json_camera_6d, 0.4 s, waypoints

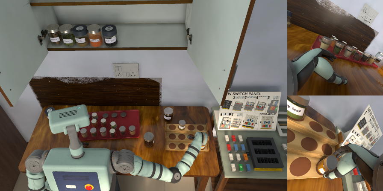R 407 322 1704, 3 69 73, 59 -60 54, 58, tips 13 3 105, 18 74 105, 3 74 106. L -400 381 1751, 93 6 37, 22 70 -68, 66, tips 13 0 104, 18 -78 106, 3 -78 105. Base. Camera 2267, -4 -69 -73
{"right": {"position": [0.407, 0.322, 1.704], "rotation": [-0.804, -0.415, 0.426, 0.594, -0.598, 0.538], "gripper": 0.058, "thumb": [0.013, 0.003, 0.105], "index": [0.018, 0.074, 0.105], "middle": [0.003, 0.074, 0.106]}, "left": {"position": [-0.400, 0.381, 1.751], "rotation": [0.297, -0.710, -0.639, 0.222, 0.702, -0.677], "gripper": 0.066, "thumb": [0.013, 0.000, 0.104], "index": [0.018, -0.078, 0.106], "middle": [0.003, -0.078, 0.105]}, "base": [0.000, 0.000, 0.000]}

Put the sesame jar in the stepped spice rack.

{"right": {"position": [0.388, 0.266, 1.652], "rotation": [-0.943, -0.219, 0.250, 0.330, -0.693, 0.641], "gripper": 0.058, "thumb": [0.013, 0.004, 0.105], "index": [0.018, 0.074, 0.105], "middle": [0.003, 0.075, 0.106]}, "left": {"position": [-0.401, 0.381, 1.752], "rotation": [0.296, -0.713, -0.635, 0.229, 0.699, -0.678], "gripper": 0.066, "thumb": [0.013, 0.001, 0.104], "index": [0.017, -0.079, 0.106], "middle": [0.003, -0.079, 0.105]}, "base": [0.000, 0.000, 0.000]}
